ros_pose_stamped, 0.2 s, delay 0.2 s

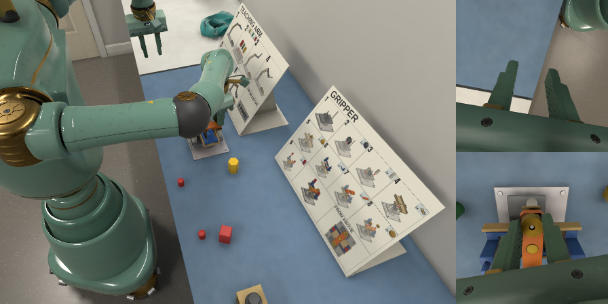R 524 -31 105, -1 -1 -100, 21 -98 0, 24. L 373 174 259, 0 1 -100, -100 0 0, 33. Base. Camera 316 -756 847, 20 61 -77, 95 -31 0
right_pose: {position: {x: 0.5244, y: -0.0305, z: 0.1053}, orientation: {x: 0.994, y: 0.107, z: -0.007, w: 0.003}}
right_gripper: {position: 0.0242}
left_pose: {position: {x: 0.3733, y: 0.1741, z: 0.2592}, orientation: {x: -0.706, y: 0.708, z: 0.002, w: 0.005}}
left_gripper: {position: 0.0331}
base: {forward: 0.0000, left: 0.0000, turn_left: 0.000}

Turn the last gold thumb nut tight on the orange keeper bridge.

right_pose: {position: {x: 0.5239, y: -0.0301, z: 0.1047}, orientation: {x: 0.999, y: 0.049, z: -0.005, w: 0.000}}
right_gripper: {position: 0.0000}
left_pose: {position: {x: 0.3734, y: 0.1741, z: 0.2592}, orientation: {x: -0.706, y: 0.708, z: 0.002, w: 0.005}}
base: {forward: -0.0001, left: -0.0001, turn_left: 0.000}
